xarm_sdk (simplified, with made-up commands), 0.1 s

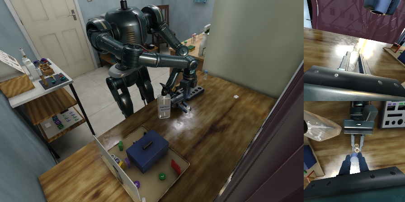R 514 -21 170, 0 0 -100, -3 100 0, 23. L 528 -11 51, 96 -23 -13, -23 -97 0, 26. Base. Camera 854 -678 744, -53 55 -65, 75 66 -5
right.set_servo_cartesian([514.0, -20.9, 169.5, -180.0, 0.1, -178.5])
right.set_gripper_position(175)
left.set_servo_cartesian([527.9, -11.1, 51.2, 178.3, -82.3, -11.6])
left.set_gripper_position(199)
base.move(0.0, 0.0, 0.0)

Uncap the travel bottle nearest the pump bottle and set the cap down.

right.set_servo_cartesian([515.7, -31.4, 166.1, -180.0, 0.1, -201.6])
right.set_gripper_position(132)
left.set_servo_cartesian([547.6, -18.1, 51.0, 177.9, -82.2, -11.3])
left.set_gripper_position(157)
base.move(0.0, -0.1, 0.0)
